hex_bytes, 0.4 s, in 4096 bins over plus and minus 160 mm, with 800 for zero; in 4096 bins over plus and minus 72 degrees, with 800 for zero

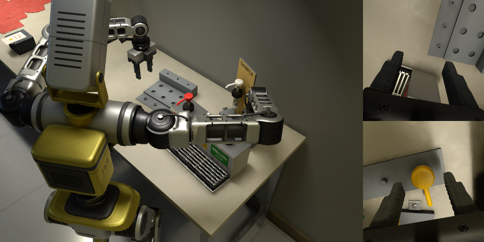R 277 1004 901, 0 100 0, -76 0 -65, 54. L -154 823 1076, 0 100 0, 66 0 75, 54. Base. Camera 1062, 0 72 70, 100 0 0

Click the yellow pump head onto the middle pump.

7F67F990580080080082480080080080080080081B800800800
